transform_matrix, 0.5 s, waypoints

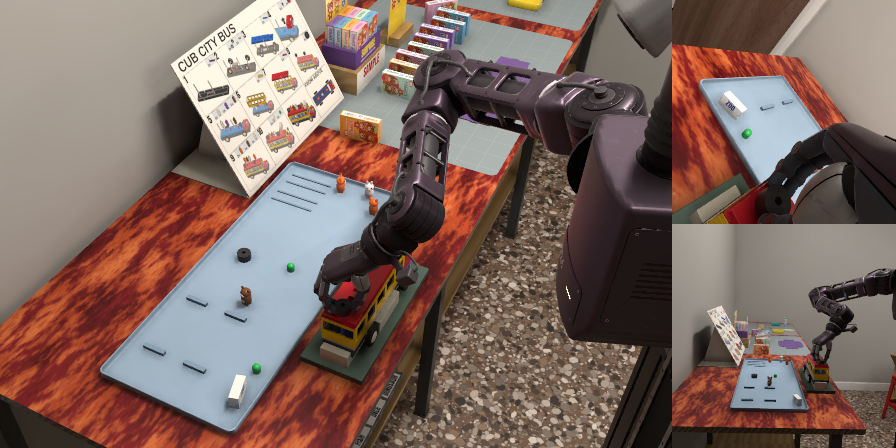R 398 -125 122, 0 0 -100, 100 2 0, 19, tips 12 23 104, 20 54 105, 6 55 105, -9 35 47, -18 35 43. Base. Camera 332 675 987, 7 -75 -66, -99 -10 0
matrix: -0.015 1.000 0.004 0.398 1.000 0.015 0.001 -0.125 0.001 0.004 -1.000 0.122; gripper: 0.019; thumb: 0.012 0.023 0.104; index: 0.020 0.054 0.105; middle: 0.006 0.055 0.105; ring: -0.009 0.035 0.047; little: -0.018 0.035 0.043
base: 0.000 0.000 0.000

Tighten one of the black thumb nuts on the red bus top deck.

matrix: -0.016 1.000 0.004 0.398 1.000 0.016 -0.003 -0.125 -0.003 0.004 -1.000 0.122; gripper: 0.027; thumb: 0.012 0.018 0.105; index: 0.020 0.059 0.105; middle: 0.006 0.060 0.105; ring: -0.008 0.034 0.048
base: 0.000 0.000 -0.001
